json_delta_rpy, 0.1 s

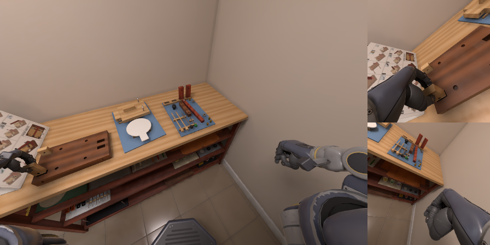R 304 -389 197, -1 0 -100, 100 1 -1, 0, tips 21 44 80, 17 48 124, 6 44 75, -10 40 66, -22 38 59. L 413 659 108, 0 -1 -100, -93 -37 0, 15, tips 14 -31 124, 23 -61 125, 6 -61 126, -10 -43 56, -22 -41 51. Base. Camera 112 -6 639, 70 -6 -72, -9 -100 0

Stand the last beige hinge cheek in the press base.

{"left": {"position": {"x": 0.5, "y": 0.0, "z": -4.1}, "grip": 0.01}}
